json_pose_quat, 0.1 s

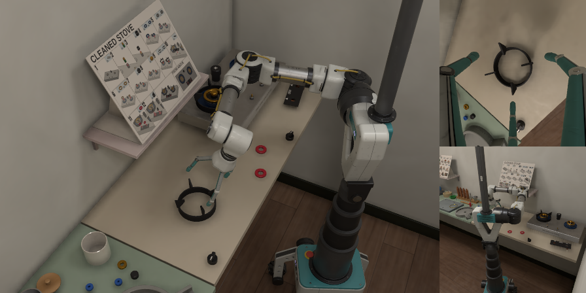R 544 52 135, 36 -17 -92, -84 37 -39, 154, tips 0 -85 201, 71 41 201, -72 42 201. Base. Camera 458 1172 1434, 3 -71 -70, -100 -4 0
{"arm": {"position": [0.544, 0.052, 0.135], "rotation": [0.105, -0.534, 0.821, -0.172], "gripper": 0.154, "thumb": [0.000, -0.085, 0.201], "index": [0.071, 0.041, 0.201], "middle": [-0.072, 0.042, 0.201]}, "base": [0.000, 0.000, 0.000]}

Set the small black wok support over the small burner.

{"arm": {"position": [0.570, 0.053, 0.134], "rotation": [0.059, -0.553, 0.826, -0.091], "gripper": 0.149, "thumb": [0.000, -0.084, 0.200]}}
